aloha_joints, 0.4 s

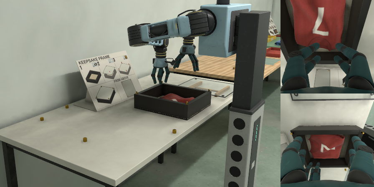R joints 80 65 -98 138 76 -77 -106, 321 -173 1001, 0 9 -100, -100 0 0, 112, tips 19 -66 131, 19 66 131, -19 66 131, -19 -66 131. L joints 77 19 -100 102 75 -79 -6, 386 6 950, -1 0 -100, 1 100 0, 36, tips 19 27 131, 19 -25 131, -19 -26 131, -19 26 131. Torso joints 811. Base. Camera -575 1591 1446, 54 -79 -30, -82 -57 0
[1.352, 0.337, -1.744, 1.775, 1.317, -1.375, -0.096, 0.32, 0.019, 0.027, 0.131, 0.019, -0.025, 0.131, -0.019, -0.026, 0.131, -0.019, 0.026, 0.131, 1.396, 1.131, -1.706, 2.402, 1.322, -1.347, -1.850, 1.00, 0.019, -0.066, 0.131, 0.019, 0.066, 0.131, -0.019, 0.066, 0.131, -0.019, -0.066, 0.131, 0.811, 0.000, 0.000, 0.000]

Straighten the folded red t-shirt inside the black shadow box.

[1.331, 0.260, -1.757, 1.716, 1.297, -1.370, -0.106, 1.00, 0.019, 0.065, 0.131, 0.019, -0.066, 0.131, -0.019, -0.066, 0.131, -0.019, 0.065, 0.131, 1.396, 1.131, -1.706, 2.402, 1.322, -1.347, -1.850, 1.00, 0.019, -0.066, 0.131, 0.019, 0.066, 0.131, -0.019, 0.066, 0.131, -0.019, -0.066, 0.131, 0.811, 0.000, 0.000, 0.000]
